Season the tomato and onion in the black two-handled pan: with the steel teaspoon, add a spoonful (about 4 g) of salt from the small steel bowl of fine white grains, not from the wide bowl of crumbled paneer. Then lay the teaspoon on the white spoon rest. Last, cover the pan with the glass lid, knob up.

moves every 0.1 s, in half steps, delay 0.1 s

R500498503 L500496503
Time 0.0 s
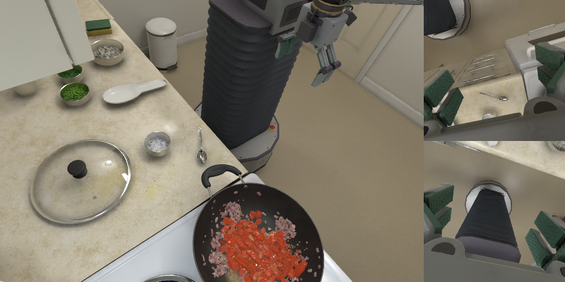C552 R490576458500600499441500581112e451537550 L568595385500600500560500420112e661552419

R500498511 L502498504499502504500
R501498523 L502502504496506510500
R498496540 L506506505494512521500
R496496557 L504508507492518531500
R495496567 L506510505491522538500
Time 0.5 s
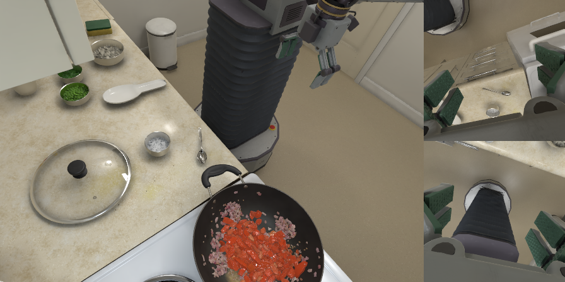C552 R490576463500600499441500581112e450537553 L568596385490599498554504416112e665552424

R495496569 L503514506490526543500e548510578
R495496569 L500518506490530548500e546524579
R495498561 L493522504493536551500e540546560
R496498545 L487524502497542552500e531564532
R498498526 L475526501502548551500
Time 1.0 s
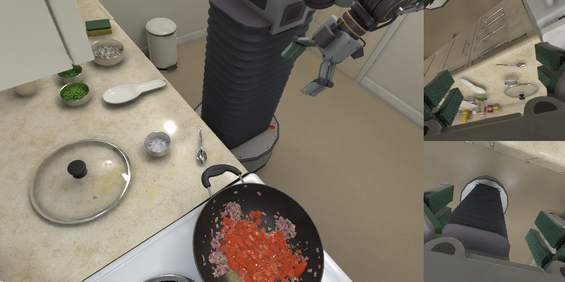C552 R489576480500600499441501581112e445539568 L567602386450586501524515404112e678558443

R500498511 L459530500504554545500
L445534500504558534500
R499498501 L438530499501556520500
L434528501500552508500
L434524501496546499500
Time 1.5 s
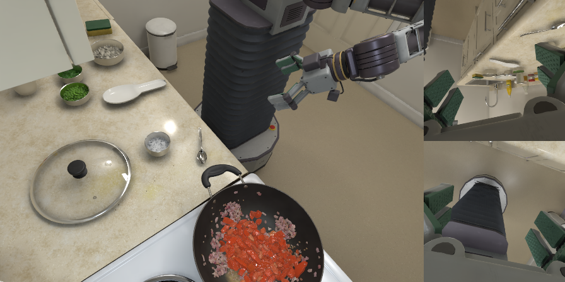C552 R489576482500600500441500581112e445540571 L553611385436567538466519408112e671574425

L435522499491544492500
L438520496490542488500
L438522493483540484500
L436520495477538481500
L436520495474538478500
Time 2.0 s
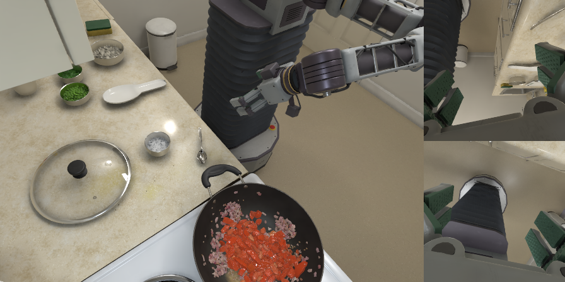C552 R489576482500600500441500581112e445539571 L537618384459577550437516424112e653578405

L436520492465540476500
L433520489458542474460
L436520489451542476460e385508455
L440522490446542476460e396502468
L450520489440544479460e409498477
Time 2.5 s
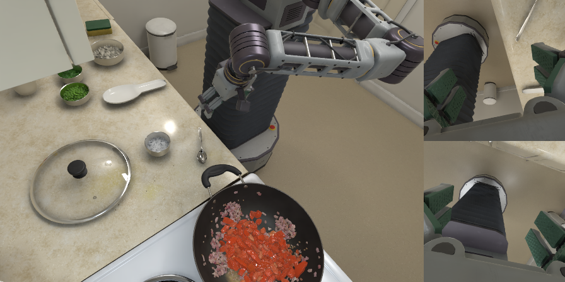C552 R489576482500600500441500581112e445539571 L520624381493596529416510447098e624583390

L456520489436544484460e426496485
L466520487436542486462
L474520489437540491500
L486526489447534495500
L493534490458528498500
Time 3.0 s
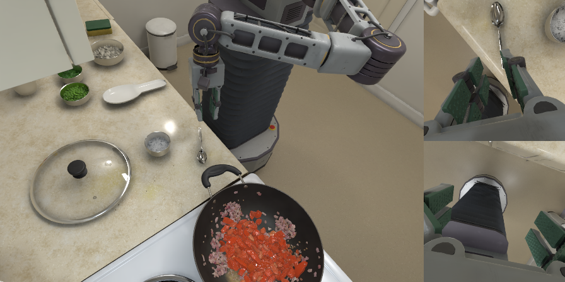C552 R489576482500600500441500581112e445539571 L510630377507596474402502480030e607582387

L498540490473518499500
L500544492486508500500
L501538493
L500526497
L501512501
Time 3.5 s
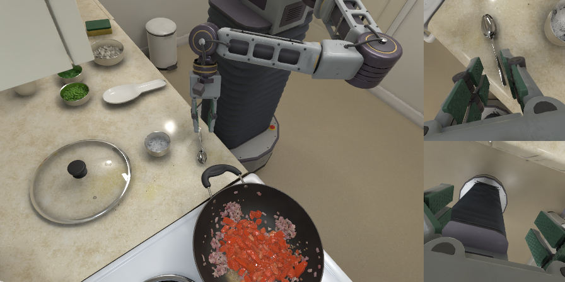C552 R489576482500600500441500581112e445539570 L509641374504591458400500490030e608586387

hold
hold
hold
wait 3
R502494507 L502492504
hold
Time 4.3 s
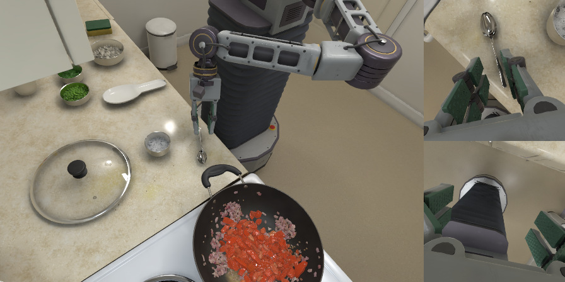C552 R489576482500600500441500581112e445539570 L509642374504591458400500490030e608586387

R500496506
hold
hold
hold
L500500500
L499502499
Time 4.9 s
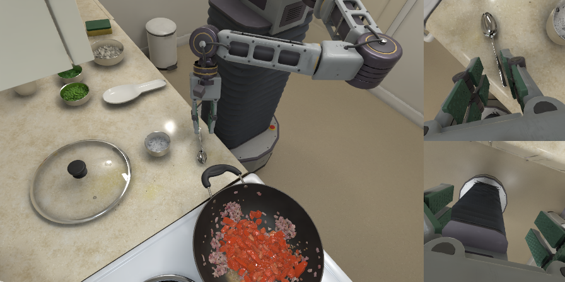C552 R489576482500600500441500581112e445539571 L509641374504591458400500490030e608586387

L498504496
L498504496
L498504496
L498504496
L498504496
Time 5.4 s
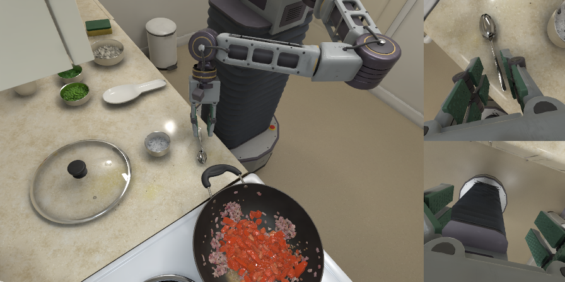C552 R489576482500600500441500581112e445539571 L508643372504591458400500490030e607586387

L500504494
L500504494
L498506496
L500506500
L500506503
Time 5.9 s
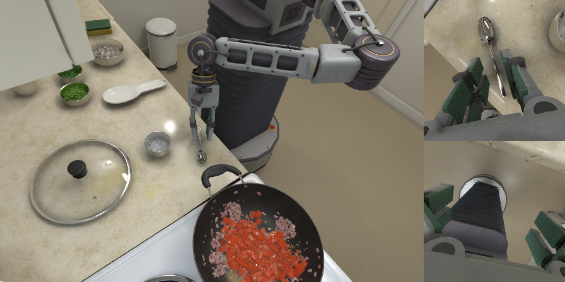C552 R489576482500600500441500581112e445539571 L508645371504591458400500490030e607587387

L500506503
L500506503
L501504501
L501504501
L500504503
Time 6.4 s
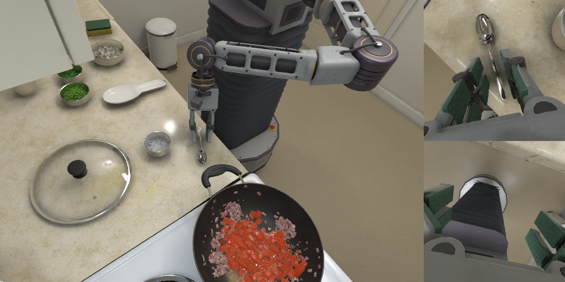C552 R489576482500600500441500581112e445539571 L508648370504591458400500490030e607588387

L500496503
hold
hold
hold
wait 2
L502496504500500500476
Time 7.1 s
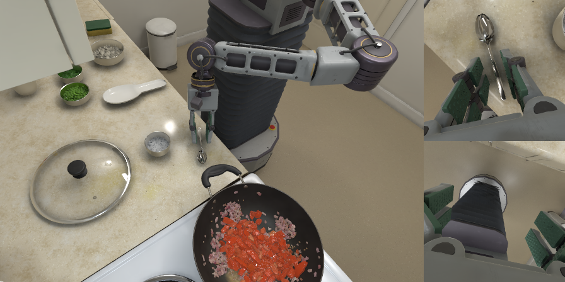C552 R489576482500600500441500581112e445539571 L508648370504591458400500490030e607588387

hold
hold
hold
hold
hold
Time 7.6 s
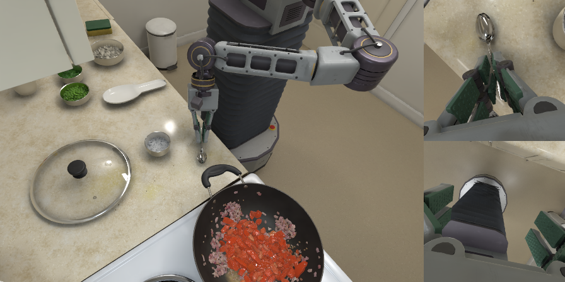C552 R489576482500600500441500581112e445539571 L508648371504591458400500490008e607588387

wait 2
L501486501
L500472500
L499450501499502501500
L493438504
L473438508501500501500
L448452511504498498500
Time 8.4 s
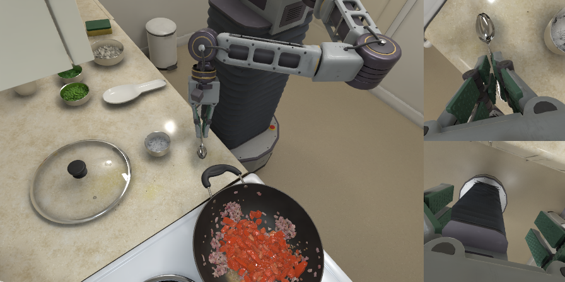C552 R489576482500600500441500581112e445539571 L508640370503591458400499491008e607586387

L424472516507496498500
L406484521508496500500
L402490523509496503500
L407490523507496504500e403496513
L430492519506498503500
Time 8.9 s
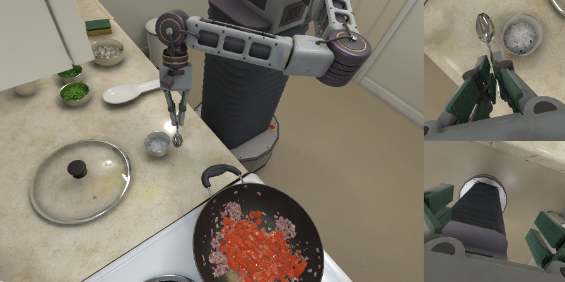C552 R488576482500600500441500581112e445539571 L488633374505593464401501488008e587585387

L454492514503498503500
L479496508
hold
hold
hold
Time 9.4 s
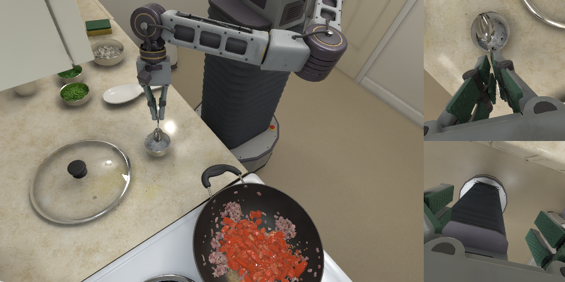C552 R489576483500600500441500581112e445539571 L477632377504594467401500486008e576585389

hold
hold
L500492503511500502500
L499484501524500504500
L499478499537500505500
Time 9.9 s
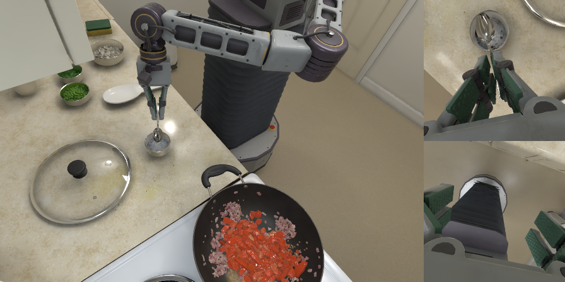C552 R489576483500600500441500581112e445539571 L476632377503596472401499486008e576585389

L497474497545502507500
L498474493550500508500
L500476492550500508500
L500482489550500508500
L500486486550500508500
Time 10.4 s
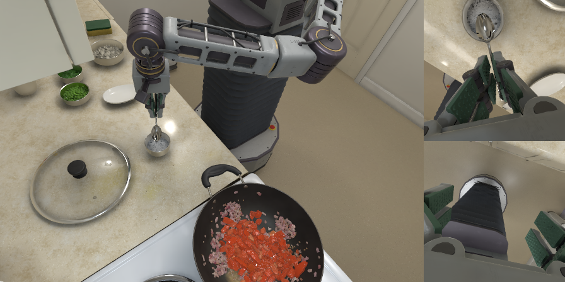C552 R489576482500600500441500581112e445539571 L476627375498599515401500487008e576586389

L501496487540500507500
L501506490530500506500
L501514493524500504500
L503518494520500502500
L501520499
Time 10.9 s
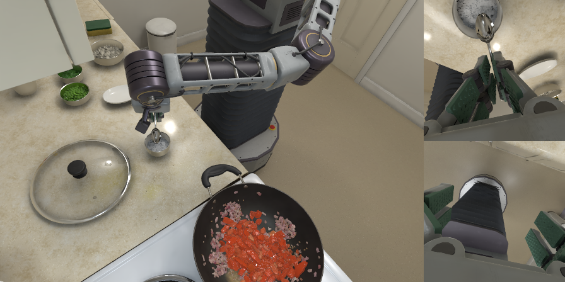C552 R489576482500600500441500581112e445539571 L476629372493588547401500486008e570591392

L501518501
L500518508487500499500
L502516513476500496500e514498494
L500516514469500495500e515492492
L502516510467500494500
